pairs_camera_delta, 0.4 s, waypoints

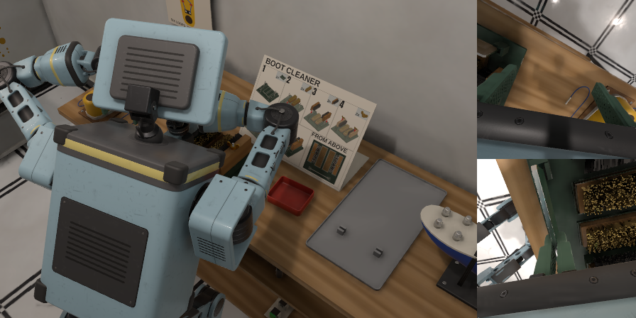R -177 -7 1545, 3 69 72, 65 -56 51, 5. L -378 -140 1546, 3 70 72, -90 -29 31, 110. Base. Camera 1955, -3 -69 -72

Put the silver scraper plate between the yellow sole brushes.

R: position x=+1 y=+16 z=+17 rotation rx=+0.6 ry=+0.2 rz=+0.4 grip=-5 | L: position x=+0 y=+0 z=+0
